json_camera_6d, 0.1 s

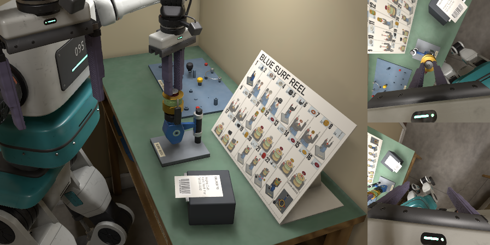R -204 -28 660, -1 82 57, -78 35 -52, 128. L -29 -96 1091, -1 82 57, -66 42 -62, 28. Base. Camera 757, 1 -83 -56
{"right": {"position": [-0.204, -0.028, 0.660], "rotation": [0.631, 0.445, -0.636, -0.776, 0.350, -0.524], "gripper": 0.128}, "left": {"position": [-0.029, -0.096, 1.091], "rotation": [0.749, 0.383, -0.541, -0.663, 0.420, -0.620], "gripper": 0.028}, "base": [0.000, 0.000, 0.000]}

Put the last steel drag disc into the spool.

{"right": {"position": [-0.204, -0.027, 0.660], "rotation": [0.631, 0.445, -0.636, -0.776, 0.350, -0.524], "gripper": 0.128}, "left": {"position": [-0.029, -0.091, 1.095], "rotation": [0.749, 0.383, -0.541, -0.662, 0.420, -0.620], "gripper": 0.001}, "base": [0.000, 0.000, 0.000]}
